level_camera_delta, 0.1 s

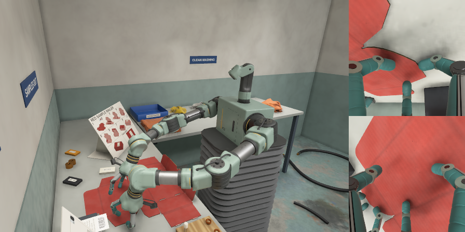R -242 672 831, -32 90 -31, 63 44 63, 98, tips 0 -58 147, 53 26 145, -48 26 145. L -191 690 690, -31 94 14, 40 26 -88, 45, tips 0 31 132, 26 -15 133, -26 -15 133. Base. Camera 701, 0 33 94, 100 -2 0

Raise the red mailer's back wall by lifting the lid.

R498518498500501501503t500500500i498504501m497506502 L494502508500500500499t500500501i500501500m500500500 B500500500
